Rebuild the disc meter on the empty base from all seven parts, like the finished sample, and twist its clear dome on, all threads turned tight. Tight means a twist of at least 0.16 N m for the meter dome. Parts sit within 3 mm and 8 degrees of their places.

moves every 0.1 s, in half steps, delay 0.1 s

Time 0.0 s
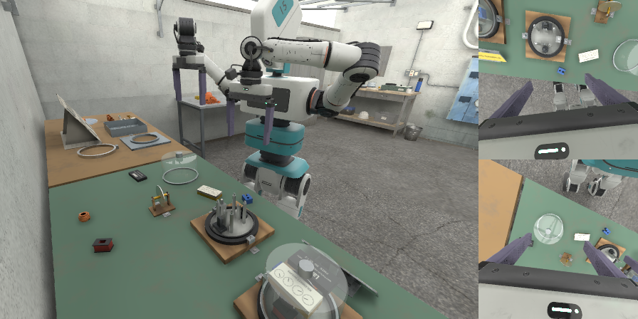C524 R451544483500600500581500442128e437489556 L509562424500600500418500558128e583500414

hold
B500500504
B500500515
B500500529
B500500543
R503500498 L503500498 B500500554
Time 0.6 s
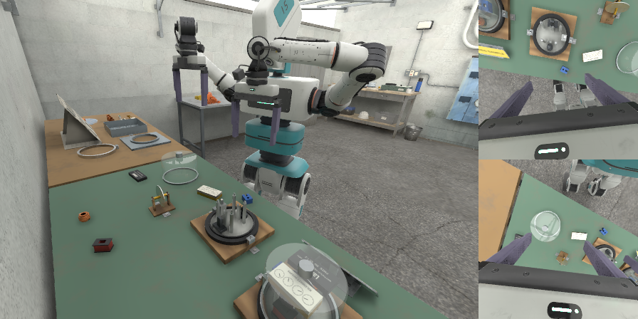C524 R454544477500600500585500447128e436489550 L515562422500600500415500553128e588500415

B500500562
B500500568
B500500571
B500500571
B500500567
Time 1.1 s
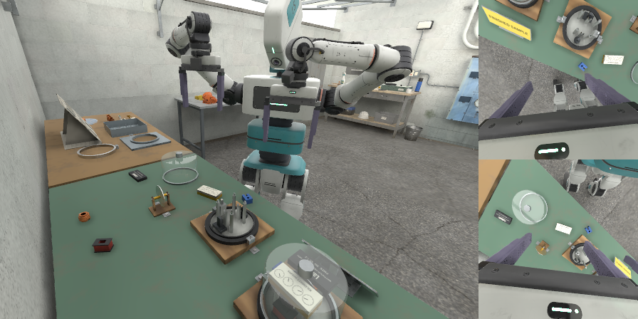C524 R470544453500600500595500470128e434489521 L543562415500600500404500530128e614501427

R500500500 B500500560
B500500551
B500500539
B500500526
R497500500 L498500501 B500500512
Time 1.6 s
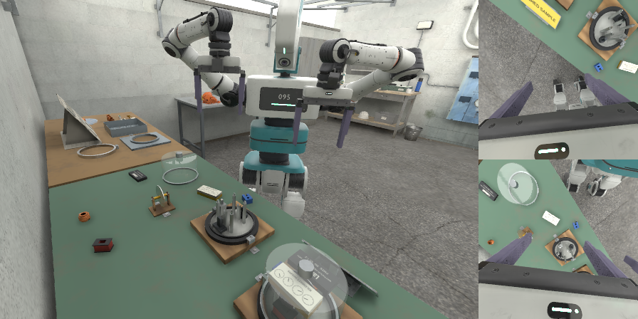C524 R486544438500600500599500490128e437489496 L565562416500600500401500510128e634501443

R496500501 L496500501 B507500502
B518500499
B525500499
B520500500
hold
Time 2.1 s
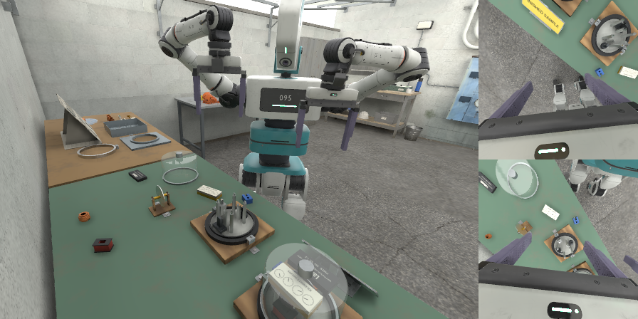C524 R486544429500600500600500491128e437489487 L565562408500600500400500509128e635500438

hold
L500496507
hold
hold
hold
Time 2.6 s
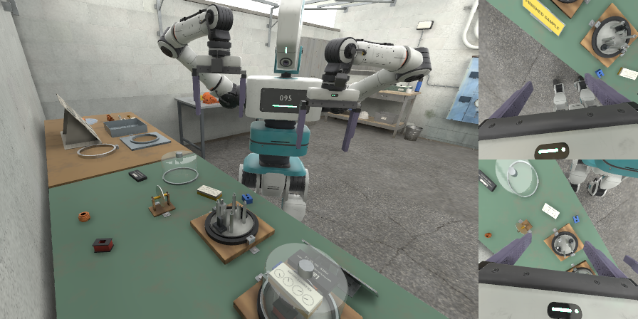C524 R486544429500600500600500491128e437489485 L565562407500600500400500509128e634500436

hold
hold
R498498497
R490496493498504497500
R480492490495508496500e491502517
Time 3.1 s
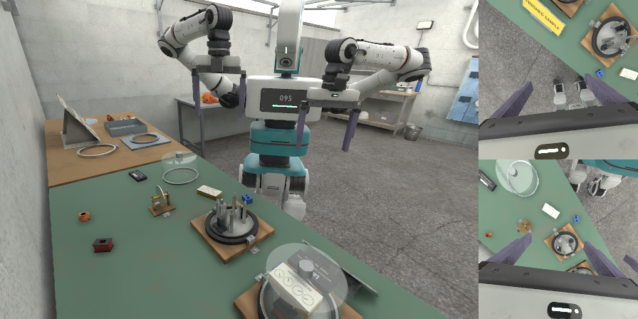C524 R485543429500600500600500491128e437489485 L565562407500600500400500509128e634501436

R472486486494510495500e490500523
R464482482491512492500e486504528
R453480481490514490500e481508535
R441478479487516490500e479512539
R433476478486520488500e476514541
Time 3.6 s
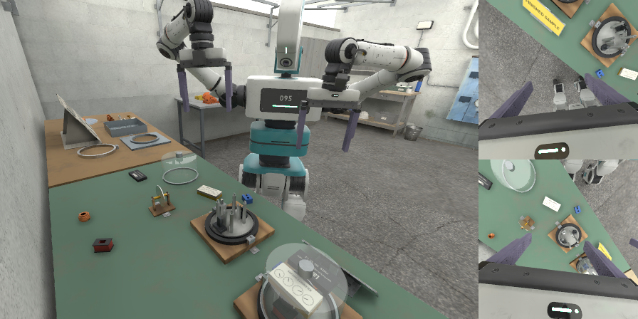C524 R475539424508599491597490480128e433491492 L565562407500600500400500509128e634501436

R425476477483520485500e474518545
R416476479482522483500e474524548
R405480482481524482500e472532549
R396484486479524483500e471540550
R390492488478524481500e471546548
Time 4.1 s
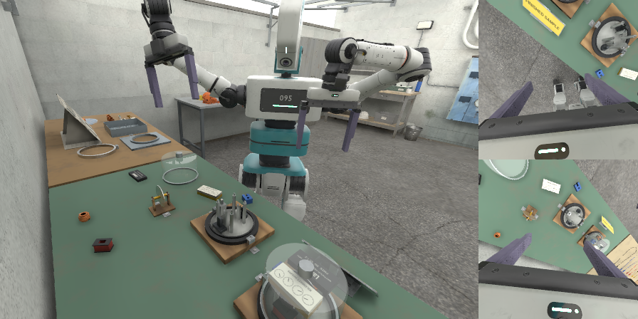C524 R451533419520594472588470463128e426497505 L565562407500600500400500509128e634501436

R387502491479524479500e473552544
R388514492480522477500e474558538
R390528494480522477500e474566532
R394542490481520479500e477570523
R403556486484518479500e480574510
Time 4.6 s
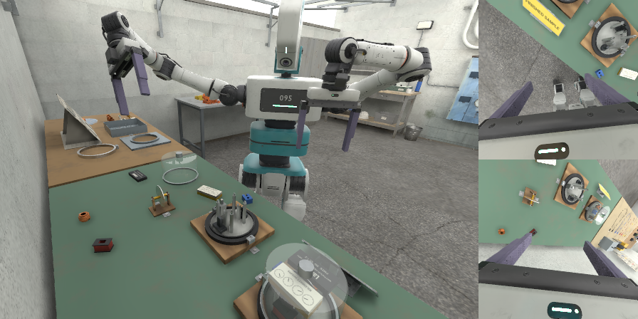C524 R421536417531580449569444455128e418513516 L565562407500600500400500509128e635500436

R416570479484516479500e482576499
R430582471485512481500
R447588460489508483500
R467594450492506486500e494568462
R484598439494504489500e500558457 Le500500500
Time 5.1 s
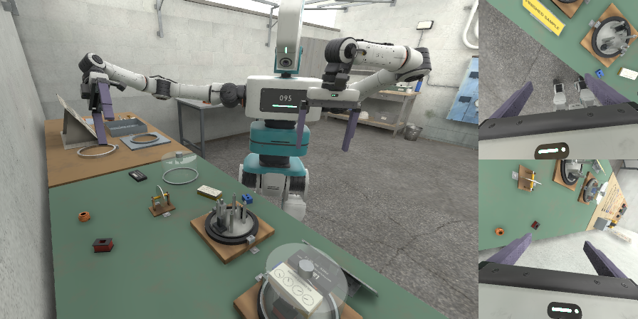C524 R401558409539565435551426457128e414535514 L565562408500600500400500509128e634501436

R499590430494500492500e503552445
R515582418495496496500e508544431
R528578415497494502500e511534429
R538562415498492507500e516522432
R543550414496490511500e518510428
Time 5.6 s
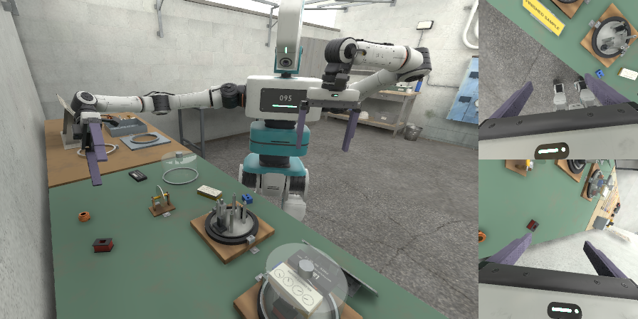C524 R403579390544560433549422462128e415549497 L565562407500600500400500509128e634500436

R544536413495488514500e523500425
R544522416496488518500e526492425
R540508424495486524500e527482434
R533498434496484531500e528476441
R522490450496480538500e524468446
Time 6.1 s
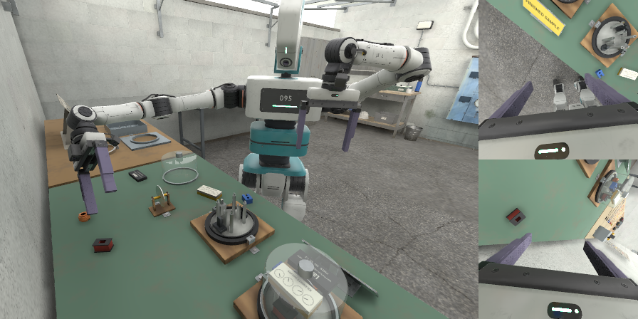C524 R415588367543564436564429472128e422548476 L565562407500600500400500509128e634501436

R508484471497472542500e524462459
R491482495499466548500e515458471
R480484513503464550500e512458483
R473482524507464548500
R471482528507466542500
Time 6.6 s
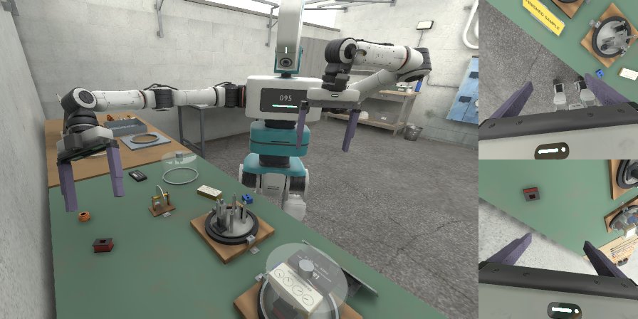C524 R415583362527581448594467499128e427538466 L565562407500600500400500509128e634501436

R469484529507470535500
R471486525508476530500
R476486521508480524500
R481486517506484518500
R485490514504490512500
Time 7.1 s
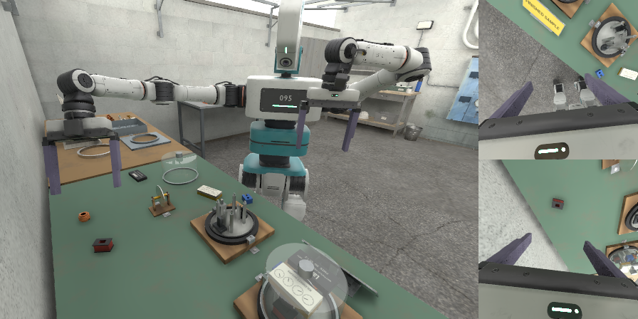C524 R408579368514590459597495522128e429532464 L565562407500600500400500509128e634501436

R490494510503494508500
hold
R500500500501500502500
hold
hold
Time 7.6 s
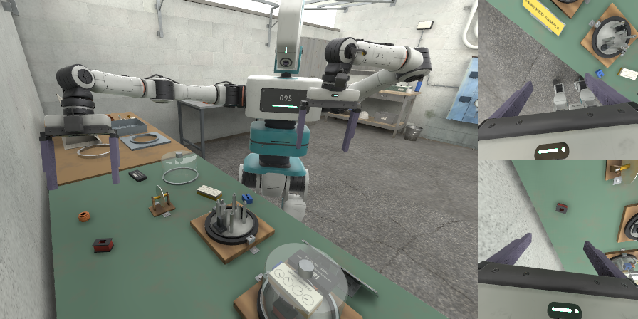C524 R406578370510591461597500526128e429530464 L565562407500600500400500509128e634501436

hold
R500516500500500500460 L515500493500496500500
R500536500500500500460e493510508 L535500486500490500500
R500558500500500500460e490518513 L560500479500482500500
R500576500499500498460 L578500473500476500500
R500594500499500498478 L594500471500472500500
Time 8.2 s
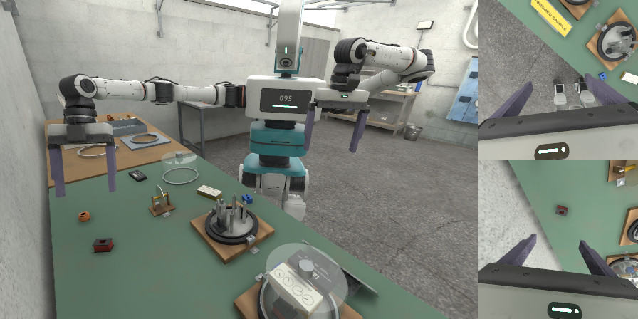C524 R406585370510592461597500526094e428532465 L572562405500600500400500501128e640502437

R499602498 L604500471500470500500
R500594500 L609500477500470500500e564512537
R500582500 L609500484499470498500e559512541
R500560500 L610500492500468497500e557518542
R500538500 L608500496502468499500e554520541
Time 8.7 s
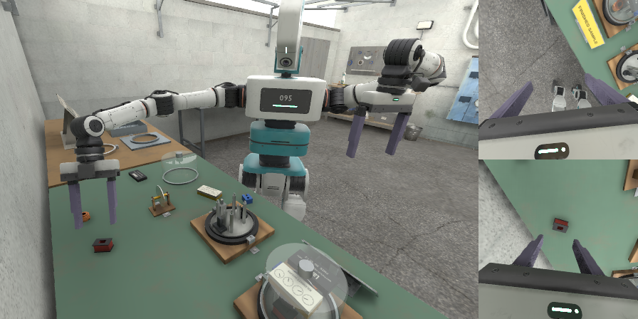C524 R406611370511591461597499526072e427544466 L601562398499600500404499473128e658506446

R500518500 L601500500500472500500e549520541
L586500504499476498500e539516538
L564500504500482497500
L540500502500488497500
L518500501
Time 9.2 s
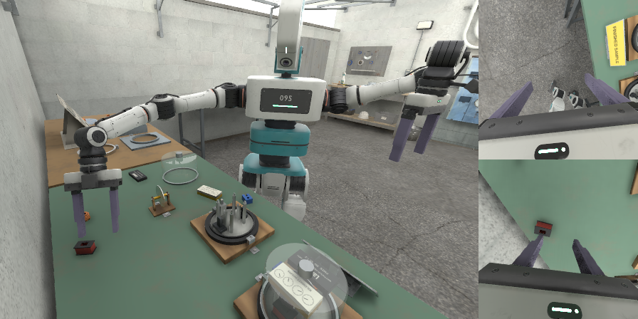C524 R406616370511591460597500526072e428546465 L626562398500600500413500450128e670511457

L506500501
L500500500500500500500
L500500500
R500498500
R500486500
R500470500
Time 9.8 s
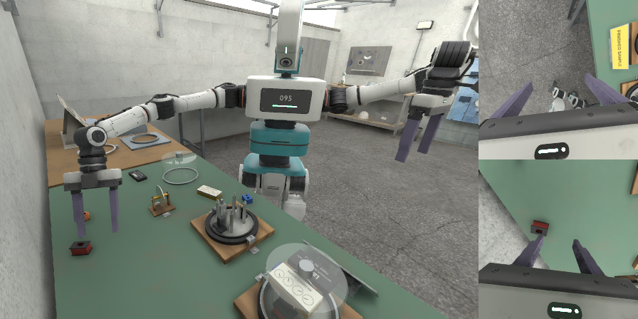C524 R406616370511591461597500526072e428546466 L629562398500600500415500448128e671512458

R500452500
R502436499
R502426499
R500422500e502462499 Le500500500
R500426500e503462498
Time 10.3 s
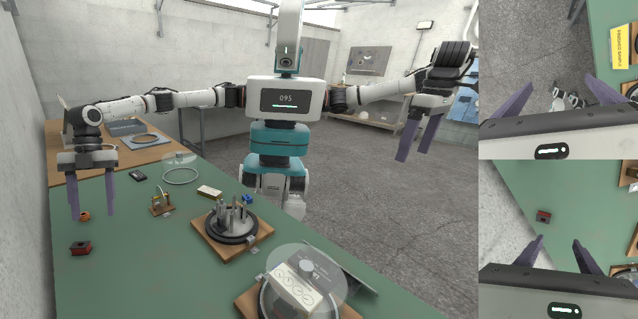C524 R406599370511591460597500526072e427540466 L628562398500600500415500448128e671512458

R500434500
R500450500
R500468500
R500486500
R500496500
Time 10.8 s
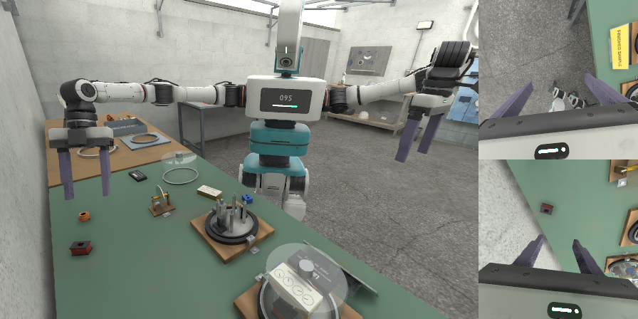C524 R406586370511591461597500526072e428533465 L628562398500600500415500448128e671512458

hold
hold
B501500504
B504500516
B509500533
R505500496 L504502499 B513501549
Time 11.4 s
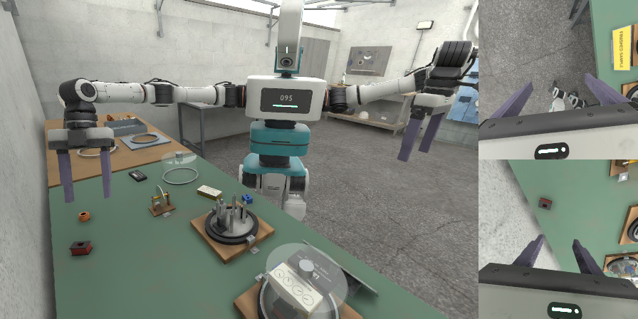C524 R410585364512591461596499529072e429533462 L632562400500600500416500445128e672512459

R505500494 L504502499 B516501559
B518501564
R500500500 B517501563
B515501557
B512500546
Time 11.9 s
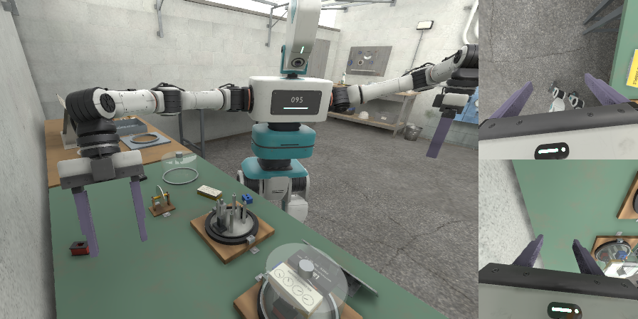C524 R446585330520591465588499548072e445533427 L655562410500600500430500429128e682512479

B509500532
R496500501 L497498500 B504500515
B501500511
R495498504 L497498500 B499500524
R503498500 L501500502 B499500540
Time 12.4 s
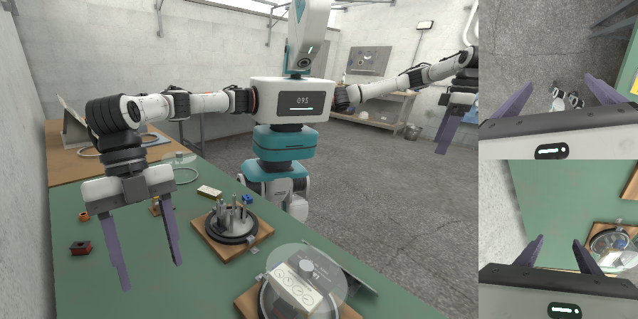C524 R468585314524591467581500558072e455533412 L667562420500600500439500421128e685512489

B500500548
B501500543
B500500528
hold
R494500502 L496498498
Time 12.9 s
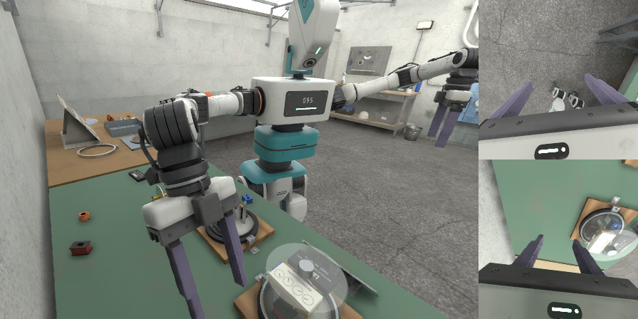C524 R497585304528591471572500569072e469533398 L678562437500600500450500413128e686512509

hold
hold
hold
hold
hold
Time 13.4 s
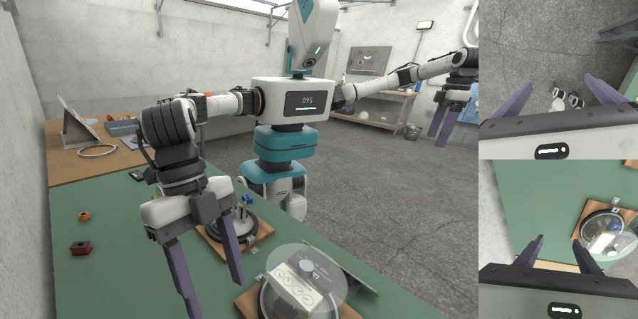C524 R495585305528591471572500569072e469533399 L677562436500600500450500413128e686512509

R485506509504516499500
R463510521509536498500
R442516532513554497500
R427522543518570497500
R419526549522578496500
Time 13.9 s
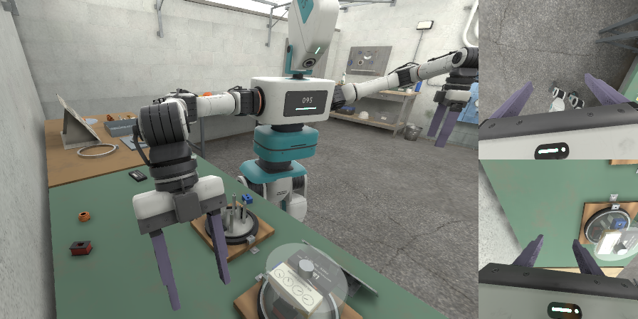C524 R486588310520593470590494542072e461534403 L677562436500600500450500413128e686512509

R418526551522580496500
R419524552522582496500e470498523
R420524554522582496500e474498522
R420524554522582496500e481502517
R420526554522582496500e483504518
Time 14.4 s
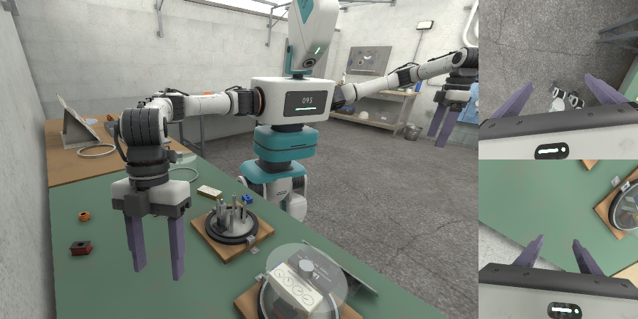C524 R463595325504598481593489465072e450534411 L677562436500600500450500413128e686512509

R422526553520582493500
R422524553517582492500
R423524551513582490500
R425524550507582487500
R427524549502582483500
